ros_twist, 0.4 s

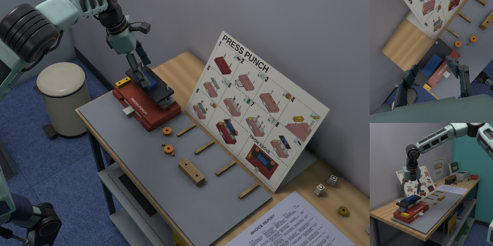R 599 132 163, 31 -16 -94, -46 -89 0, 88. Base. Camera 210 -821 1117, 31 56 -76, 87 -49 0

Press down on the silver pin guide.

twist: {linear: {x: 0.013, y: 0.003, z: -0.002}, angular: {x: 0.26, y: 0.28, z: -0.99}}
gripper: {position: 0.088}
cmd_vel: {linear: {x: 0.000, y: 0.000}, angular: {z: 0.000}}
